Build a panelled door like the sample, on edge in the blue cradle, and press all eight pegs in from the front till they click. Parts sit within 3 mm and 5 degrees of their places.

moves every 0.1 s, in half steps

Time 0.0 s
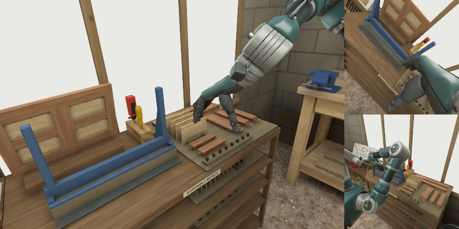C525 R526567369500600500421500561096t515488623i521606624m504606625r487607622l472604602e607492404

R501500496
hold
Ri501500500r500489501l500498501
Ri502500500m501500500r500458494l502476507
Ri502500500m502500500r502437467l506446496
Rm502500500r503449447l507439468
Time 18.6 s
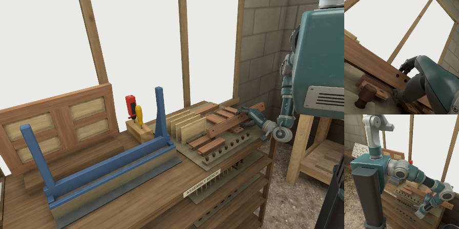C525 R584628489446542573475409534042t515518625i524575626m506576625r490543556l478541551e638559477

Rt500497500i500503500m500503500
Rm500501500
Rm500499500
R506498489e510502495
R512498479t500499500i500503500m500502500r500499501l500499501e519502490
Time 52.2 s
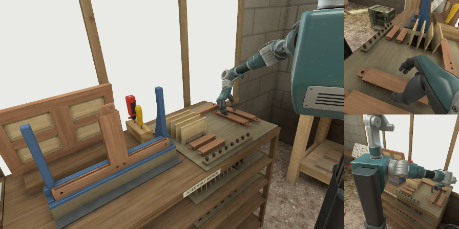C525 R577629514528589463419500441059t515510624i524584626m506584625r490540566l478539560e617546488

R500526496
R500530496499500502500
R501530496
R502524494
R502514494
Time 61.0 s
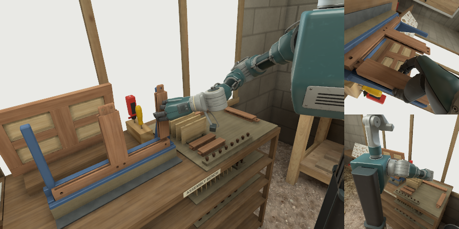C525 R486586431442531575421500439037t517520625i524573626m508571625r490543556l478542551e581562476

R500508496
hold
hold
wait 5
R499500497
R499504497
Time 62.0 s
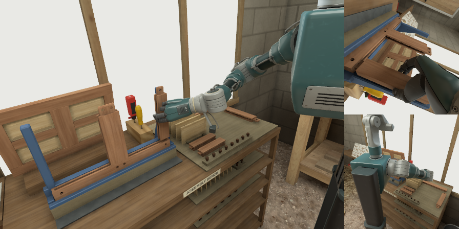C525 R486587431442532575421499439037t517520625i524573626m508571625r490543556l478542551e581563476

R499510497501498498500
R499512497
R498510499499498497500
R499508497499500497500t503537487i498480495m498484494
Rt501513498i499493499m499494499
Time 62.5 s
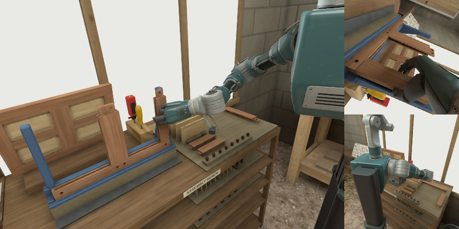C525 R485590432442533574422501438038t516520625i524573626m507571625r490543556l478542551e581563476

Rt500499500i500501500m500501500
Rt500499500i500501500
Rt500499500i500502500m500502500
Rt500499500i500502500m500502500
Rt500495500i500505500m500505500r500499501l500499501
R501500498t499490499i500509500m499512500r500500503l501498503
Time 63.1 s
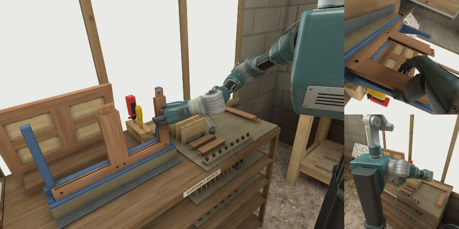C525 R485590431442533574422501438048t516514625i524579626m508577625r490543557l478541552e581563476

Rt499492500m499510500r500498506l501498505
Rt499496500i499503500m499505500r500499503
Rt499500500r500497504
Rr500498504l500500502
Rt500501500
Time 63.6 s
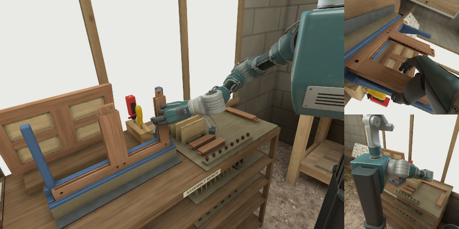C525 R485590432442533574422501438060t515509624i523584626m507584625r490539564l479539557e581563476

Rt500501500l500500502
R501498496r500501501l500500502
R506496489r500501501
R513492483
R521488472
R526484465
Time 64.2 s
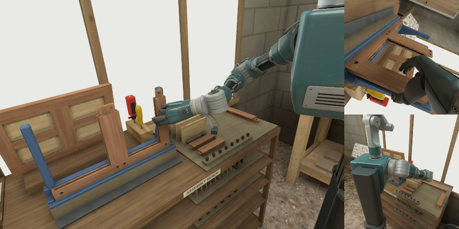C525 R487589430442533574422501438059t515509625i523584626m507584625r490540566l478539559e580564475

R525486469e491502496
R517490478
R509494488
hold
hold
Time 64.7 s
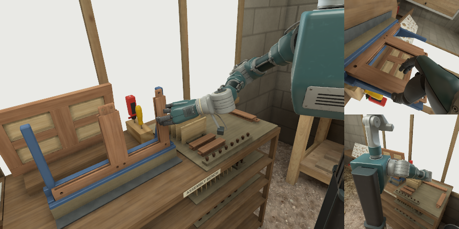C525 R491587424442533574422501438059t515509625i523584626m507584625r490540566l478539559e579565474

hold
R507502503496504505500
R520502510491512512500
R537502522486522520500
R548504531479530528500
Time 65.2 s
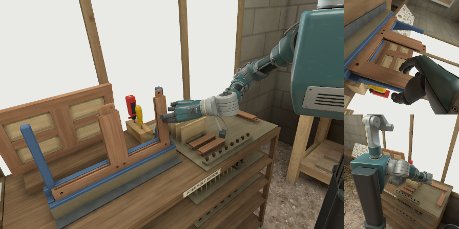C525 R495587427445533577417491445059t515509625i523584626m507584625r490540566l478539559e583568474

R557508541475534533500
R560508544474538535500e558528494
R563510547473540537500e554524492
R563512549473540537500e554520492
R563514554473538537500e556516493
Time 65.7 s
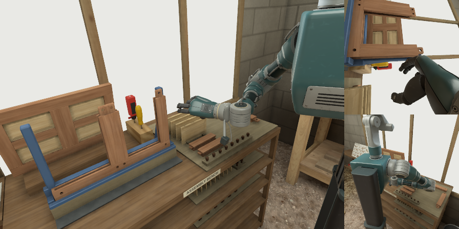C525 R514591441463539584415450485059t515509625i523584626m507584625r490540566l478539559e599576472

R564514556471538536500e553512494
R566516559472540534500e560516488
R564516558472540534500e574524474
R566518559473540537500e584528463
R567520559473540537500e586526459
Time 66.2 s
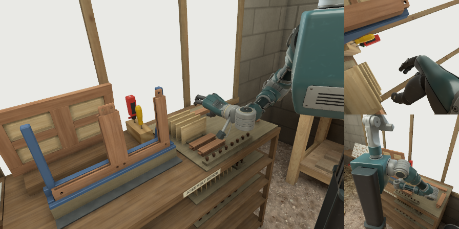C525 R532596457477551583439426528059t515509625i523584626m507584625r490540566l478539559e617581467

R567520561472540534500e584522457
R566520563472540534500e582518452
R565520565473538537500e580516447
R567522566473538537500e576514441
R569524566471540536500e565508447
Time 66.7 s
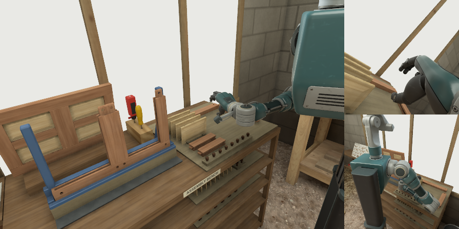C525 R548601473485563576475423559059t515509625i523584626m507584625r490540566l478539559e638585454

R569526566471540536500
R567526568471538536500
R566528569471538536500
R568530570471540536500
R568532568470540536500e537484486
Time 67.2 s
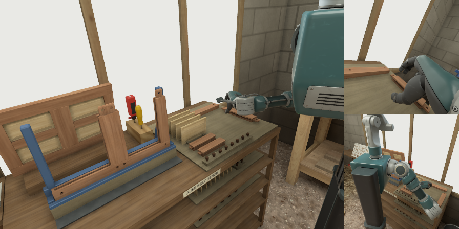C525 R569610493486578562528444578059t515509625i523584626m507584625r490540566l478539559e650582448

R568534568470538536500e533484485
R568536570471538536500e530488481
R568538570471540536500e524496475
R568540570472538534500e518500475
R565540567475536533500e513504477
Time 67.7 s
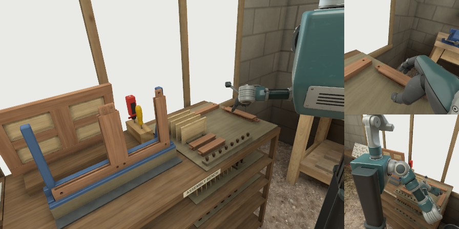C525 R585619510478585547565476572059t515509625i523584626m507584625r490540566l478539559e658580442

R559540560475534531500e504506482
R545530545483526523500e500506489
R528520528488516515500
R515510512493508506500
hold
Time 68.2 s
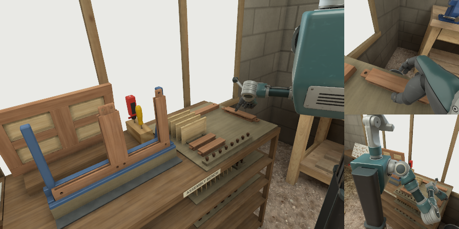C525 R595627520470587540580500559059t515509625i523584626m507584625r490540566l478539559e658581439

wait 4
R498500499
hold
hold
R498498499
hold
hold
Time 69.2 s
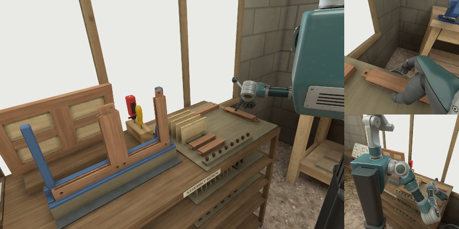C525 R595627520471587540581500559059t515509625i523584626m507584625r490540566l478539559e658582440

R501504498
R503510497
R505522498
R505530498503502499500
R503532499
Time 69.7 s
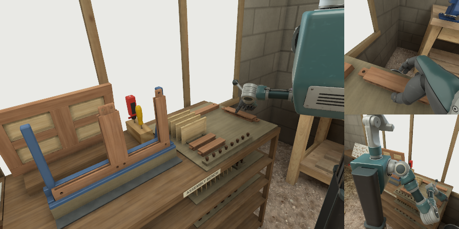C525 R596630520471587540581500559059t515509625i523584626m507584625r490540566l478539559e657583438

R501532498e496504499
R501526498
R501516498
hold
hold
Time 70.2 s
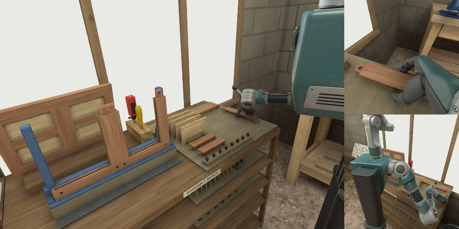C525 R597637520472587541581499559059t515509625i523584626m507584625r490540566l478539559e656584438

Rt500502500i500499500m500497500
Rt500505500i500497500m500495500
Rm500495500
Rt500504500i500496500m500495500
Rt500504500i500495500m500495500
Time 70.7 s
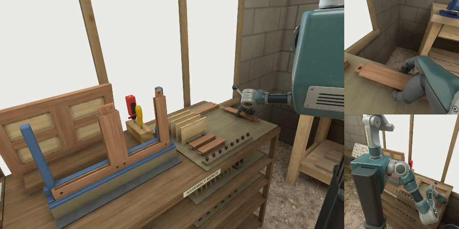C525 R597637520472587541581499559049t515514625i523580626m507578625r490540566l478539559e656584438

Rt500504500m500495500
Rt500504500i500494500m500495500
Rt500504500i500493500m500495500
Rt500499500i500493500m499500500
Rt500504499i500497499m499498499
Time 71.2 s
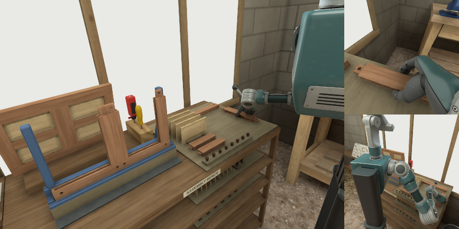C525 R597637520472587541581499559042t515516625i524573626m506574626r490540566l478539559e656584438

Rt501515497i500494498m499494498r500500498l501500499
Rt502525495i499491497m500490497r500500497l501500497
Rt502526494i499488497m500489497
R501490498i499487497m500488496r500500497l501500497
R501478498t501520495i499488497m500489497r500500497
